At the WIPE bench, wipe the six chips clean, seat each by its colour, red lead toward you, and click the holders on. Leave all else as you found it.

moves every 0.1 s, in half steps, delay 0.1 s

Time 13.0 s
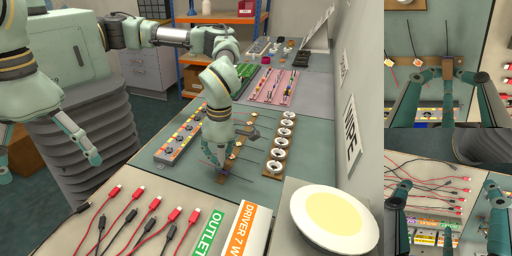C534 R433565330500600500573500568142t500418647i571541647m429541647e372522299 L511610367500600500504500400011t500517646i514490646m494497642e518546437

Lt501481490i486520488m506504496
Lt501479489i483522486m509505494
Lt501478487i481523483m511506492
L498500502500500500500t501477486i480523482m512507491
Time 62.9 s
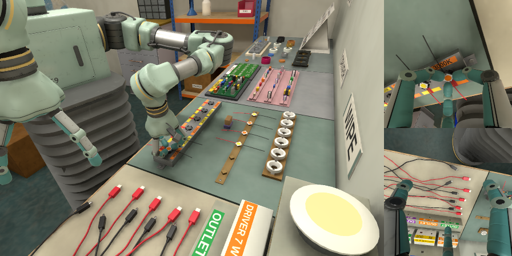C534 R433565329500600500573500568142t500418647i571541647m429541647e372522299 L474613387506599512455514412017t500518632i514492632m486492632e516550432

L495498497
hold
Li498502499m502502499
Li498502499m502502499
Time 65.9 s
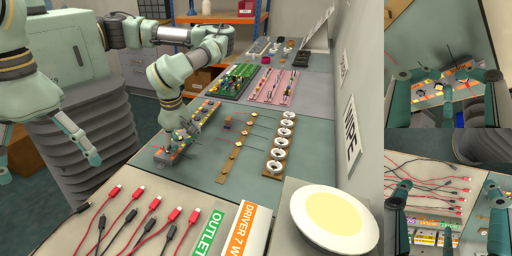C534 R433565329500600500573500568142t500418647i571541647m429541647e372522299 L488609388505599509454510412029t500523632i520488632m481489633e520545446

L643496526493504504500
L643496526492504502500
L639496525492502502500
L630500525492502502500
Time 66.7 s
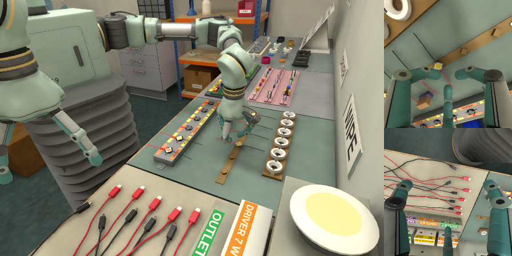C534 R433565330500600500573500568142t500418647i571541647m429541647e372522299 L527611394501600502450502413029t500523632i520488632m481489633e521544464

L513536503
L504530501498500500500
L500520500
L498510500
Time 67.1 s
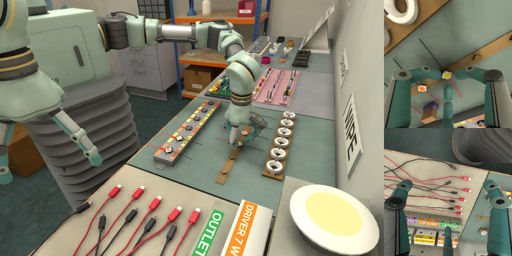C534 R433565330500600500573500568142t500418647i571541647m429541647e372522299 L530617395500600500450500414029t500523632i520488632m481489633e521547464

hold
hold
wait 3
Lt500495500i496502500m504502500
hold
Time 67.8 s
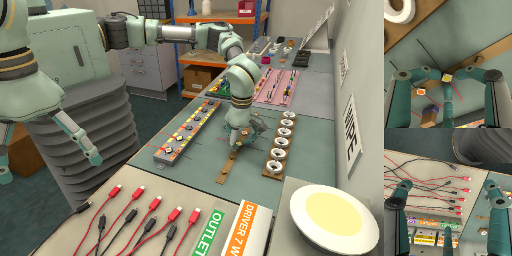C534 R433565330500600500573500568142t500418647i571541647m429541647e372522299 L530618395500600500450500414029t500523632i520488632m481489633e521548464

Li496502500m504502500
Lt500497500i496503500m504503500
Lt500497500i496503500m504502500
Lt500497500i497502500
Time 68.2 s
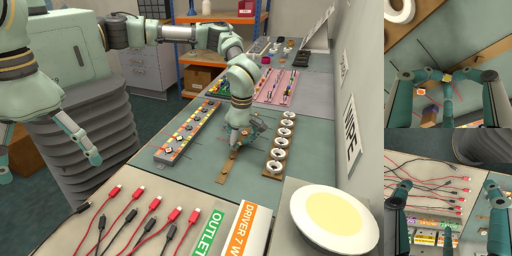C534 R433565330500600500573500568142t500418647i571541647m429541647e372522299 L530618395500600500450500414020t500518632i516491632m485491633e521548464

Lt500500499i499501499m502501499
Lt500500499m502501498
hold
hold
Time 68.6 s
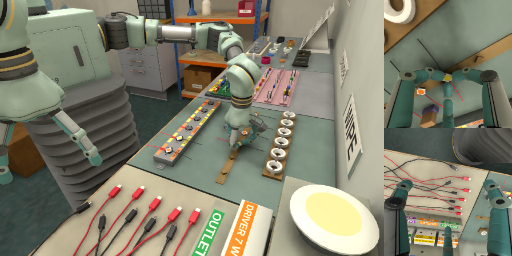C534 R433565330500600500573500568142t500418647i571541647m429541647e372522299 L530618395500600500450500414017t500517632i514492633m486492633e521548464

Lm501501499
L498494500
L498484500
L496470501
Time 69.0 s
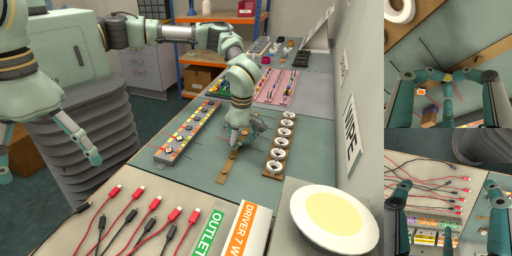C534 R433565330500600500573500568142t500418647i571541647m429541647e372522299 L530618395500600500450500414017t500518632i514492632m487492632e521547464

L491446506
L485426514502500498500
L470418531505498497500
L455424549
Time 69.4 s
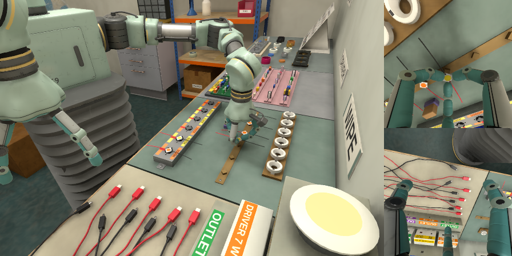C534 R433565330500600500573500568142t500418647i571541647m429541647e372522299 L529610396501600500450500414017t500518632i514492632m487492632e521543466

L437442569507496496500
L423462587507496496500
L411480599507496496500
L404490605508498498500
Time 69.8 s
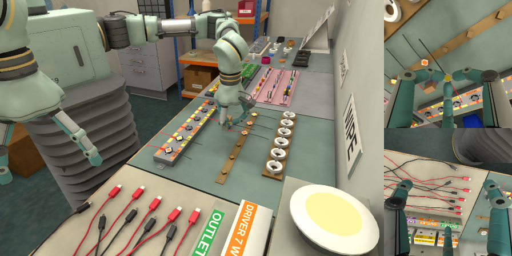C534 R433565330500600500573500568142t500418647i571541647m429541647e372522299 L520602406503600503451504413017t500518632i514492632m487492632e520539476

L405496607508498498500
L406498604508498498500
L414506595507496496500
L427514579507496496500
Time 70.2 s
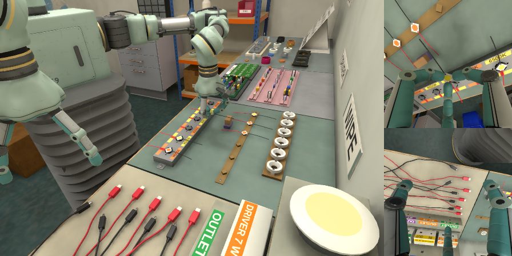C534 R433565330500600500573500568142t500418647i571541647m429541647e372522299 L506602423504600507452508412017t500518632i514492632m487492632e517539489

L445530557507496496500
L463544537508498498500
L478548519506498499500
L488544509
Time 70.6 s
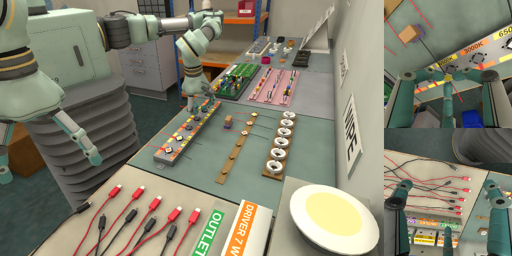C534 R433565330500600500573500568142t500418647i571541647m429541647e372522299 L498607432506599511454512412017t500518632i514492632m487492632e516541492

L495528503
L497514503502500500500
hold
hold
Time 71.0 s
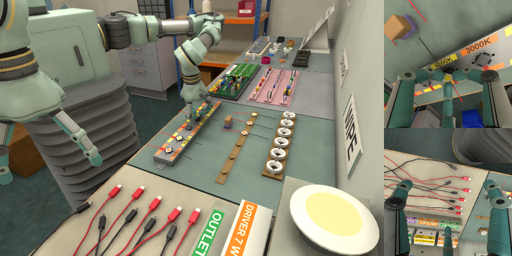C534 R433565330500600500573500568142t500418647i571541647m429541647e372522299 L497611433506599512455514412017t500518632i514492632m487492632e516543491

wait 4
L498496498
hold
hold
L498502498496498499500
L498506498494496499500
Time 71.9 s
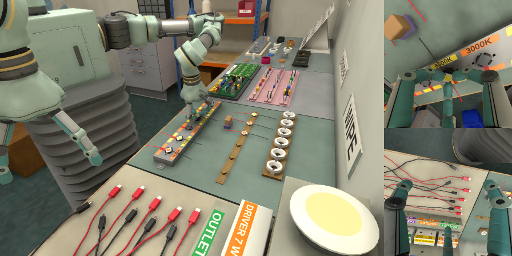C534 R433565330500600500573500568142t500418647i571541647m429541647e372522299 L497612432506599512455514412017t500518632i514492632m487492632e516543491

L498508500494496501500
L498506500494496501500
L498504502
L498502500
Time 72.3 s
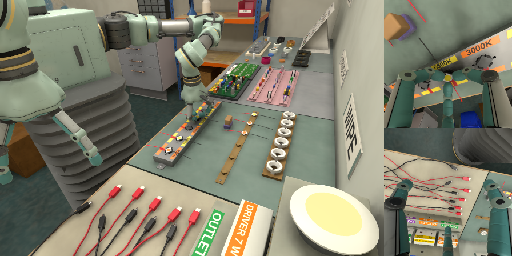C534 R433565330500600500573500568142t500418647i571541647m429541647e372522299 L497613432506599509457511411017t500518632i514492632m487492632e515544493

L498500498
L497498495
L495498495
L494498493
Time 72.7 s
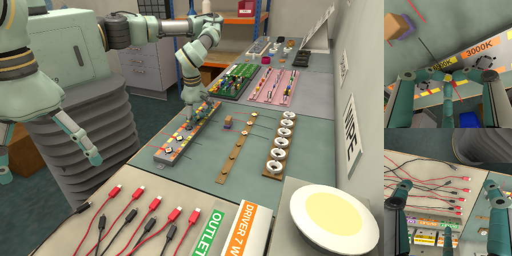C534 R433565330500600500573500568142t500418647i571541647m429541647e372522299 L497613432505599509457510410017t500518632i514492632m486492632e515544493

hold
hold
hold
hold
Lt500501500i500500499m500500499
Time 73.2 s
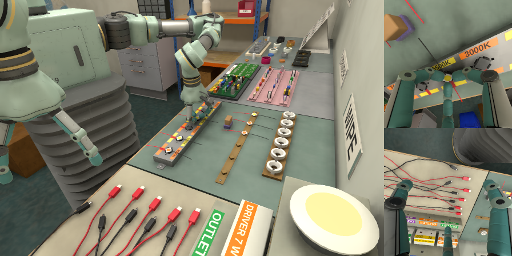C534 R433565330500600500573500568142t500418647i571541647m429541647e372522299 L497613431505599509457510410017t500517632i514492632m486492632e516544492

Lt500503500i503498500m497499500
Lt500505501i505497501m495498500
L496496499
Lm497498500
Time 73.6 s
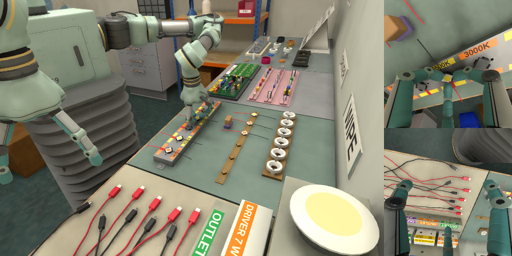C534 R433565330500600500573500568142t500418647i571541647m429541647e372522299 L497613431506599509457510410024t500521632i517490632m483490632e516544492

hold
hold
hold
hold
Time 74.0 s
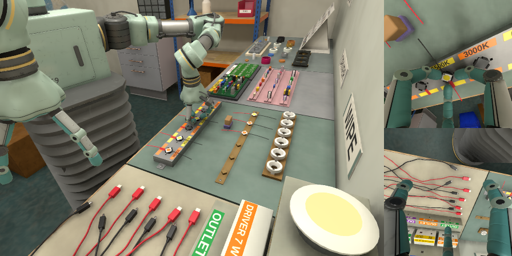C534 R433565330500600500573500568142t500418647i571541647m429541647e372522299 L497613431506599509457510410028t500522633i519489633m481489632e516544492

hold
L498498498
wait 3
L500484500t500501500i501500500m499499500
L503472497
L517454492498500500500
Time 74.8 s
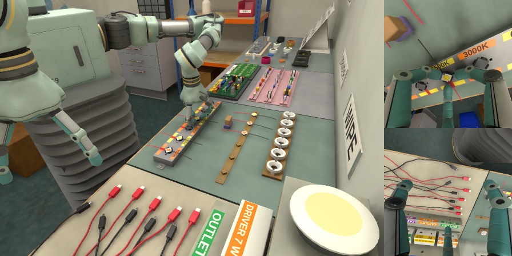C534 R433565330500600500573500568142t500418647i571541647m429541647e372522299 L497612431505599509457510410029t500523633i520489633m481489632e516544491

L533446483496500501500
L557448471497500503500
L581458458497500503500
L601474447497500503500
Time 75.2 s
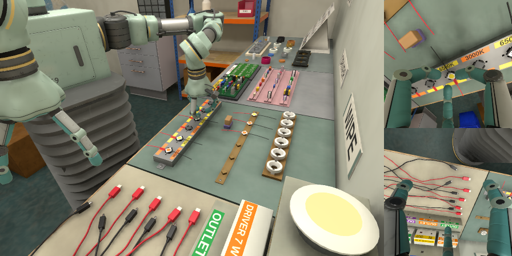C534 R433565330500600500573500568142t500418647i571541647m429541647e372522299 L505605427504600507457508410030t500523633i520489633m480488632e516540491

L614486440497500503500
L622492439494500501500
L624494438494498501500
L615496444
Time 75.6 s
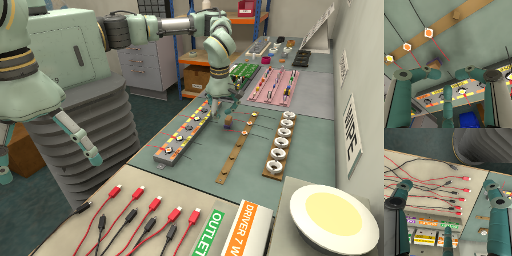C534 R434565330500600500573500568142t500418647i571541647m429541647e372522299 L523603417502600505457505410030t500523633i520489633m480488632e518540485

L600500450494500501500
L574512463
L550524475494500501500
L526538486
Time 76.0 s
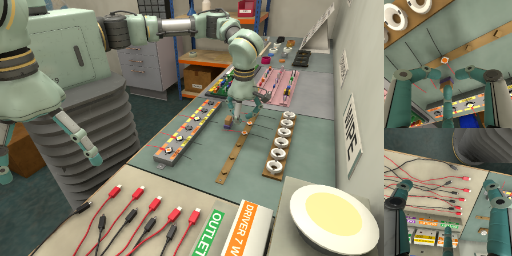C534 R434565330500600500573500568142t500418647i571541647m429541647e372522299 L536605410501600503457503410030t500523633i520489633m480488632e520540478

L511544494496498501500
L502548498496498501500
L500548500
L498546500
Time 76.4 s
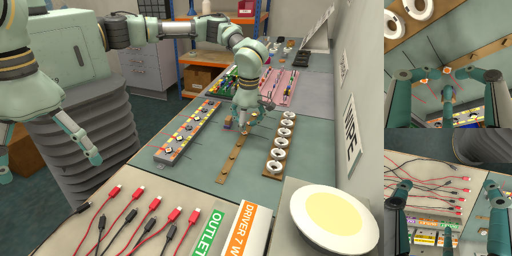C534 R433565330500600500573500568142t500418647i571541647m429541647e372522299 L538612410500600501458501409030t500523633i520489633m480488632e520543477

L496540501498500500500
L496526501
hold
hold
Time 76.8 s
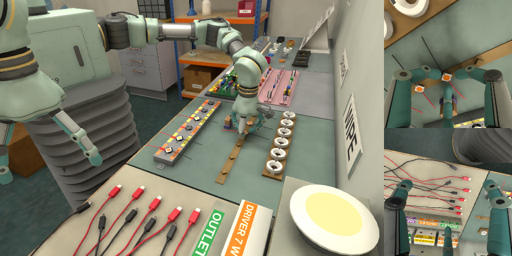C534 R433565330500600500573500568142t500418647i571541647m429541647e372522299 L538618410500600500458500409030t500523633i520489633m480488632e519547477

hold
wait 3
L498498500t500494500i495503500m504503500
hold
hold
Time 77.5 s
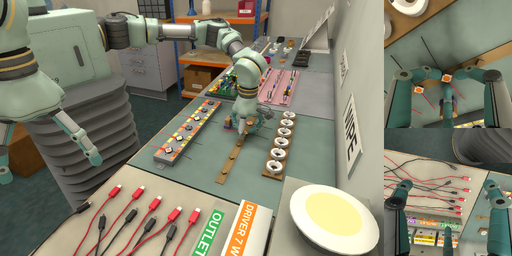C534 R433565330500600500573500568142t500418647i571541647m429541647e372522299 L538618410500600500458500409023t500519633i517491633m483490633e519547477

Lt500496500i495502500m504503500
Lt500500499i498501498m502501499
Lt500500499i498501498m502501499
Lt500500499i498501498
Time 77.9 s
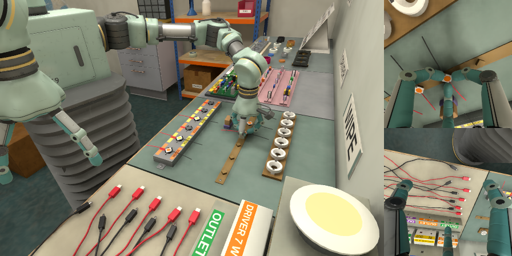C534 R433565330500600500573500568142t500418647i571541647m429541647e372522299 L538618410500600500458500409017t500517632i514492632m485492632e519547477

Li498501499m502501499
hold
hold
L498484500
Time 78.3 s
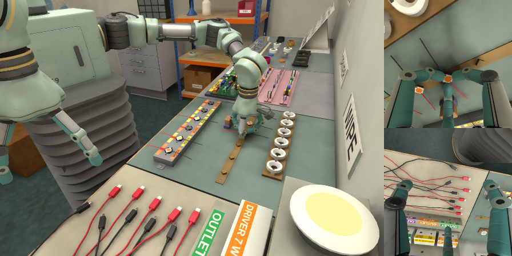C534 R433565330500600500573500568142t500418647i571541647m429541647e372522299 L538618410500600500458500409017t500517632i514492632m485492632e519547477

L498470500
L498444500502502498500
L494428501503502497500
L488424501505504497500
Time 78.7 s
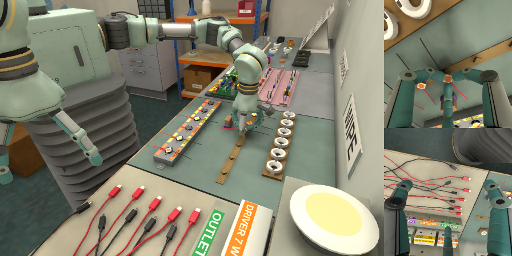C534 R434565330500600500573500568142t500418647i571541647m429541647e372522299 L538612410501600500457501410017t500517632i514492632m485492632e520544477

L476432503505504497500
L454452506507504496500
L430472509507504496500
L401486514507504496500
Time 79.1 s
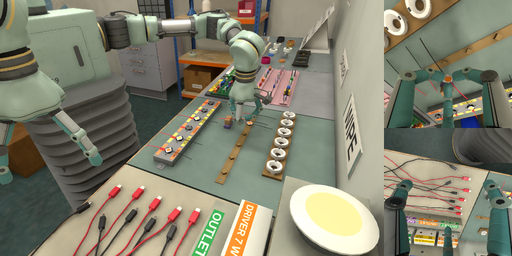C534 R433565330500600500573500568142t500418647i571541647m429541647e372522299 L533604410503600504455504411017t500517632i514492632m485492632e520540478

L379494518508504498500
L365496521508504498500
L359498521508504498500
L359500521507504496500
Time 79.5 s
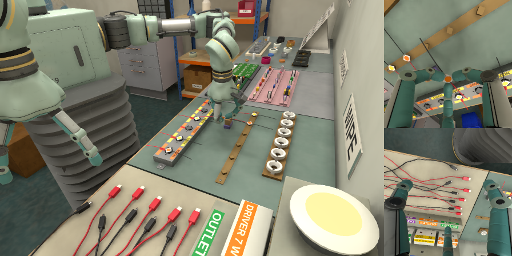C534 R433565330500600500573500568142t500418647i571541647m429541647e372522299 L514604413504600507454508412017t500517632i514492632m485492632e519540479

L363506520507504496500
L379518518507504496500
L399532516506504499500
L431538511
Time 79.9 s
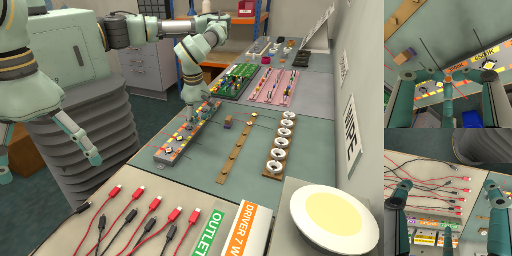C534 R433565330500600500573500568142t500418647i571541647m429541647e372522299 L495606416507599511452513413017t500517632i514492632m485492632e520542473

L457538507
L479526505502500500500
hold
hold
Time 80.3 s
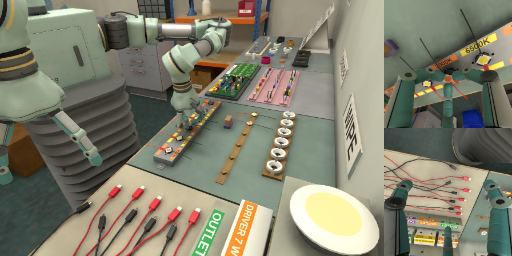C534 R433565330500600500573500568142t500418647i571541647m429541647e372522299 L490611417507599512451514414017t500517632i514492632m485492632e520546470

hold
hold
L498498500
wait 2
L500502500497500505500
L500508500496500509500
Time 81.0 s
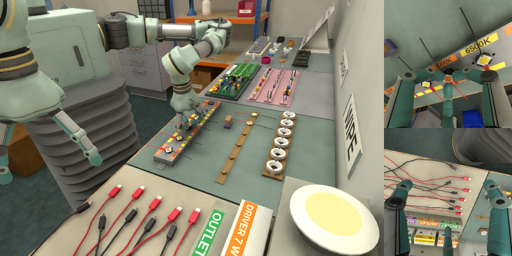C534 R433565330500600500573500568142t500418647i571541647m429541647e372522299 L490611417506599512451514414017t500517632i514492632m485492632e520546471

L500510500494500511500
L500510500494502510500
hold
hold
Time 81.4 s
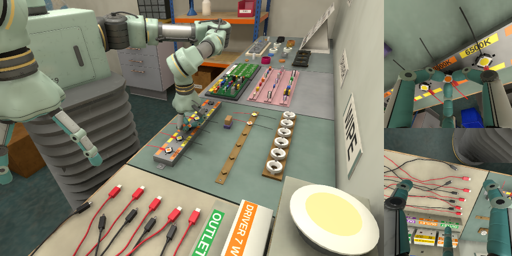C534 R433565330500600500573500568142t500418647i571541647m429541647e372522299 L490613417501600510451509414017t500517632i514492632m485492632e520547473

L498500498498500502500
L497500497
L495500495
L495498495
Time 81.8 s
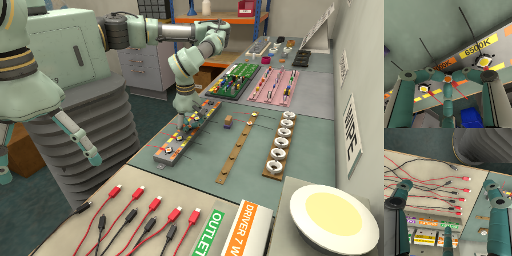C534 R433565330500600500573500568142t500418647i571541647m429541647e372522299 L490613417500600509450508414017t500517632i514492632m485491632e520548474

L495498495
hold
Li498502499
hold
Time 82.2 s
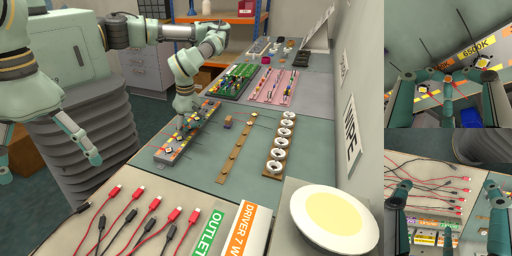C534 R433565330500600500573500568142t500418647i571541647m429541647e372522299 L490614416500600509450508414017t500517632i514492632m485491632e520548474

hold
Li499501500m501501500
Li500500499m501500500
Lt500502500i501499500m499499500
Lt500503500i503498500m497498500
